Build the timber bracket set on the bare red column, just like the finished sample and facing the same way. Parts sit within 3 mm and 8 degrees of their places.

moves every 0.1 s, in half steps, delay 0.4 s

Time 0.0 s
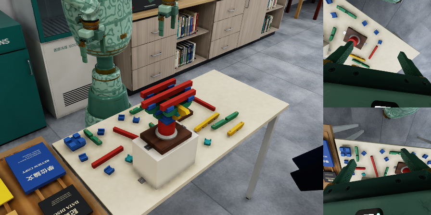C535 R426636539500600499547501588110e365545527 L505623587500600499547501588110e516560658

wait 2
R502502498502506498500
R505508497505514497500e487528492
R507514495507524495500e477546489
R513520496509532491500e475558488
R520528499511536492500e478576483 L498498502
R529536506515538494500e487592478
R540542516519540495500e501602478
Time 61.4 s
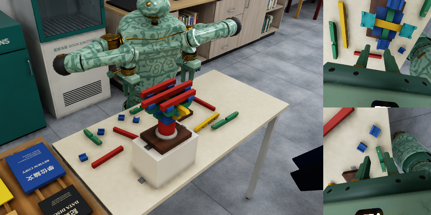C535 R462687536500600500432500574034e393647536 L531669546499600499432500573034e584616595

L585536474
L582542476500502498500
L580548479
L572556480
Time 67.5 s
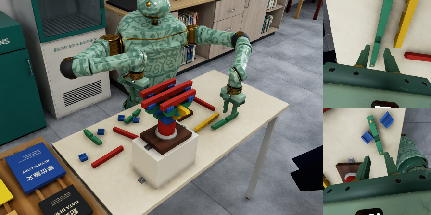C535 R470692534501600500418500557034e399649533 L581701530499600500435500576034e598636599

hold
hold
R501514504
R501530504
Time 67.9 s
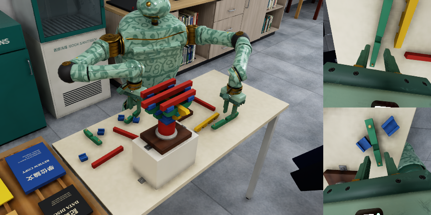C535 R468702533501600500414501551034e397654534 L581701530499600500435500576034e598636599

R499532504
R500526502
R500516502
R500508500
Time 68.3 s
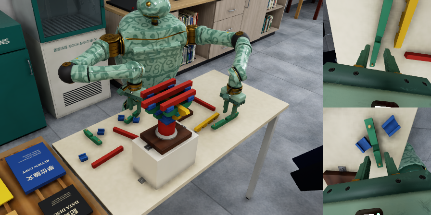C535 R468705534500600500414501551034e397654534 L581701530499600500435500576034e598636599

hold
R500500502
R500498502500500500466
hold
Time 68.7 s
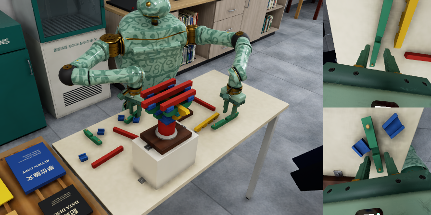C535 R468710534501600500414501551034e397657534 L581701530499600500435500576034e598636599

hold
hold
R500496502
R500482502
R500464500500502500500
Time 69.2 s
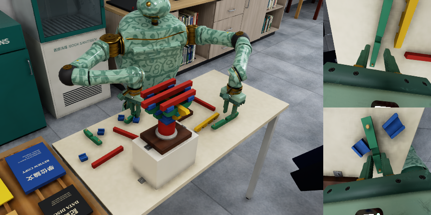C535 R468710534501600500414501551015e397657534 L581701530499600500435500576034e598636599

R502444502
R507428505500504500500
R517420509500508502500
R527416510502512502500
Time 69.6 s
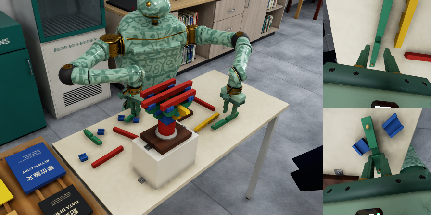C535 R468707534501600500414501552015e397657534 L581701530499600500435500576034e598636599

R538416516502512500500
R547422521500512500500
R557430524500512500500
R563438527500512500500
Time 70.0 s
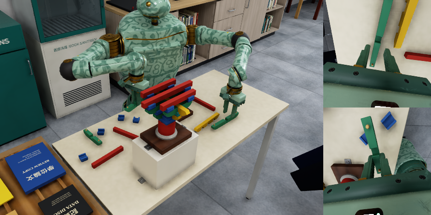C535 R471691535500600499417500556015e400650533 L581701530500600500435500576034e598636599

R568446530500512500500
R574454531500512498500
R578464534500512498500
R580476534498512500500
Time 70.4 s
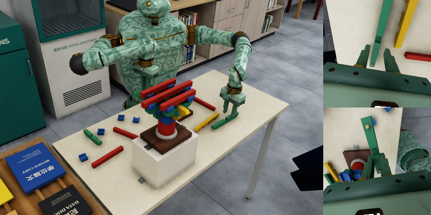C535 R482675539500600500423500563015e413640529 L581701530500600500435500576034e598636599

R576494531498510500500
R565512528500508498500
R542526518500506498500
R519530509
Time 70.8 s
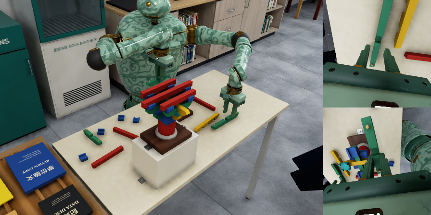C535 R499665546500600500429500570015e432633528 L581701530500600500435500576034e598636599

R506518503
R502506502500500498500
R500500502
hold
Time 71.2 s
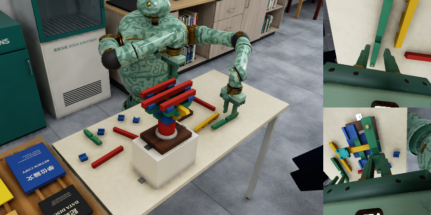C535 R511669551500600500433500574015e447634529 L581701530499600500435500576034e598636599

L500502502
R500502500 L500516502
R500508500498502500500 L500530500498500498500
R500510500 L500532500
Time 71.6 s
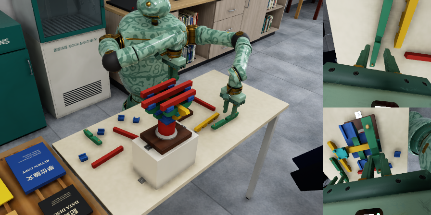C535 R512670551501600500433500574015e447636529 L581701530499600500435500576034e598636599

R500510502 L500526502
R500508502 L500516502
R500508502500498498500 L500508502
L500502500
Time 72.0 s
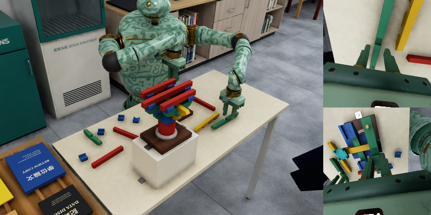C535 R512672551501600499434501575015e447637529 L582706530500600500435500576034e599638599

R498500502500498500500
hold
hold
hold
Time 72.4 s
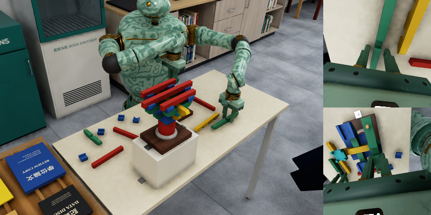C535 R512674551501600500433501574015e447638528 L582710530500600500435501576034e599641599

R500498502500500500511 L498498502500500500466
hold
hold
hold
R500496502 L500496500
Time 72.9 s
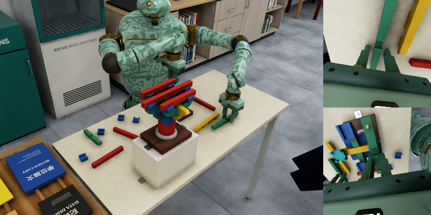C535 R512674551501600500433501574015e447638528 L582710530500600500435501576034e599641599

R500480502 L500482500
R496460499500502500508 L500462502
R482448487500506500500 L495440503
R464446472500512500500 L490426503
R446460458500522500500 L477416505
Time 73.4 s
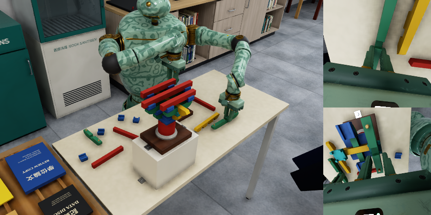C535 R512673551501600500433501574026e447637528 L582709530500600500435500576015e599640599

R433480448500530500500 L462412509500498500500
R427494445500534502500 L450416511
R427500443500536502500 L439422513502498502500
R429506443500536500500 L431430514
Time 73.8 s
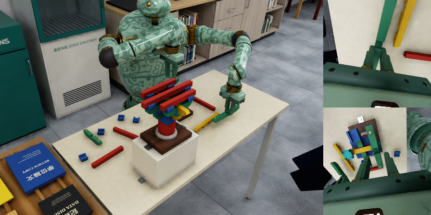C535 R508663548501600500437501577034e443631529 L581698530500600499435501576015e598634600

R429510445500534500500 L423438517
R429514445500534502500 L417446518
R431516446500536502500 L414454520500498500500
R433520446500536502500 L410464519
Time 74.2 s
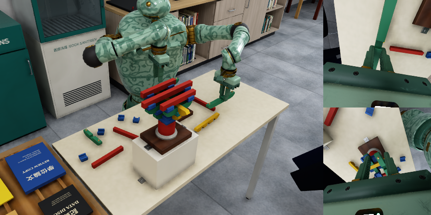C535 R493661536501600500458501591034e426631528 L570679532500600499434501575015e595624601

R433522446500536502500 L408472521
R431524446498536502500 L406480523500498502500
R433526448498536500500 L406490521
R435528448500534500500 L414506520
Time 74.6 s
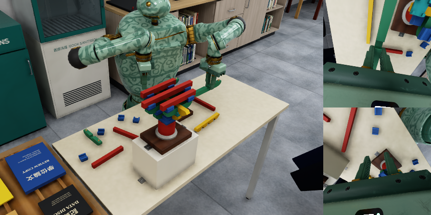C535 R477664523501600500484500599034e410634531 L552667536500600499433500575015e589616599

R435530448500534502500 L427520516
R436532450500536502500 L454528511
R436536450500536502500 L477530507
R438540451498534502500 L492518503
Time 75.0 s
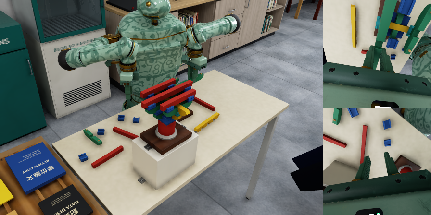C535 R462670511501600500512500599034e398638534 L532663541500600499432500574015e580613594

R440544453498534500500
R442550455498536500500 L500498502
R446556458500536502500 L500498502
R455560465500530502500
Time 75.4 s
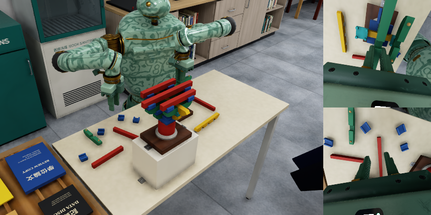C535 R445679498500600500541499591034e389644539 L520669543499600500432500574015e576616590

R466562473498522500500
R478554483498514500500
R491540493
R498520500
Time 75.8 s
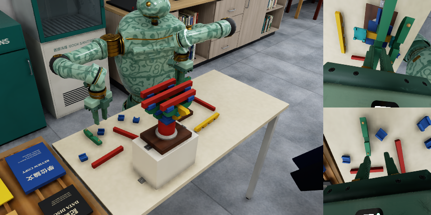C535 R434689490500600500562500579034e386649540 L520670543499600499432500574015e576616590

R500506502
hold
hold
R502514502500502500500 L500504500500498500500
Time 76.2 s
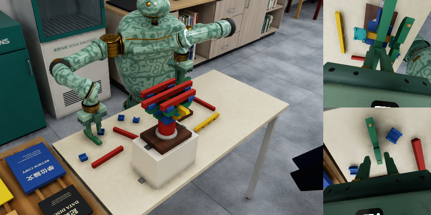C535 R428701485500600500570500571034e385654541 L520670543499600499432500574015e576616590

R501532504 L500510500500498498500
R499534504 L500512500
R498526502 L500510502
R500516502498500500500 L500508502
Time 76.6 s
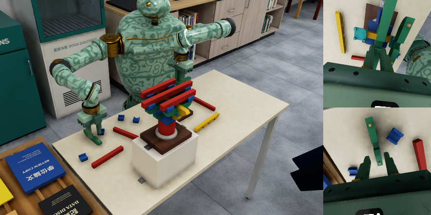C535 R428702485500600500570500571034e385654541 L520670543499600499432500574015e576616590

R502506502 L500508502500502500500
R500502500
hold
R500498502
